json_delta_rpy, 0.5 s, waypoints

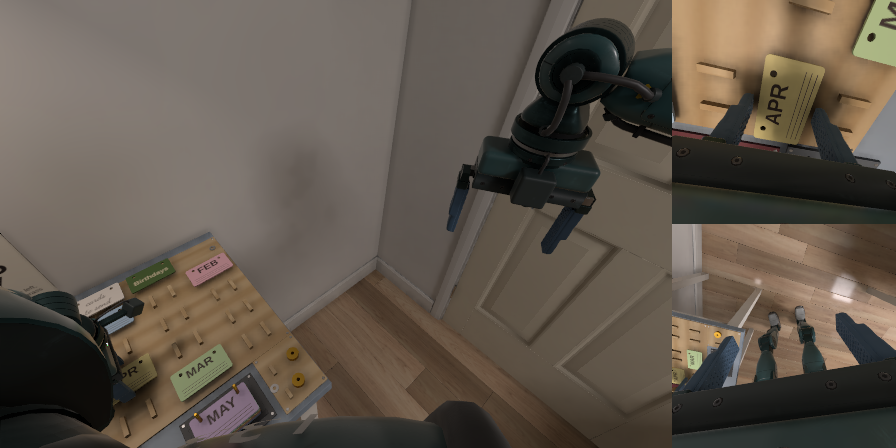R 464 -74 335, 0 0 -100, 0 -100 0, 110. L 183 480 26, 0 0 -100, -49 -87 0, 66. Base. Head 20 43. Camera 107 29 628, 69 25 -68, 34 -94 0

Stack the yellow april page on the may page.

{"right": {"position": {"x": 0.0, "y": -0.5, "z": 0.2}}, "left": {"position": {"x": -0.7, "y": -0.9, "z": -6.0}, "rotation": {"roll": 0.1, "pitch": 0.0, "yaw": 0.0}, "grip": 0.44}, "head": {"pan": -0.1, "tilt": 0.0}}
